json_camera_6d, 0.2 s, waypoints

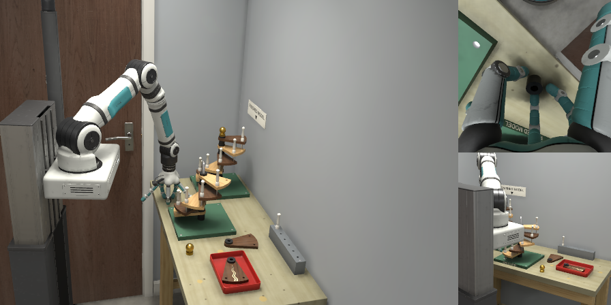R -281 214 2110, -7 92 38, -9 -39 92, 43, tips 0 -29 146, 113 -37 129, 17 24 146, -18 24 146, -113 -37 129. Base. Camera 1017, 7 -92 -38
{"arm": {"position": [-0.281, 0.214, 2.110], "rotation": [-0.994, -0.030, -0.105, -0.085, -0.389, 0.917], "gripper": 0.043, "thumb": [0.000, -0.029, 0.146], "index": [0.113, -0.037, 0.129], "middle": [0.017, 0.024, 0.146], "ring": [-0.018, 0.024, 0.146], "little": [-0.113, -0.037, 0.129]}, "base": [0.000, 0.000, 0.000]}

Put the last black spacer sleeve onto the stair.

{"arm": {"position": [-0.281, 0.214, 2.110], "rotation": [-0.994, -0.031, -0.105, -0.085, -0.389, 0.917], "gripper": 0.037, "thumb": [0.000, -0.025, 0.146], "index": [0.112, -0.037, 0.130], "middle": [0.015, 0.021, 0.146], "ring": [-0.015, 0.021, 0.146], "little": [-0.113, -0.037, 0.129]}, "base": [0.000, 0.000, 0.000]}
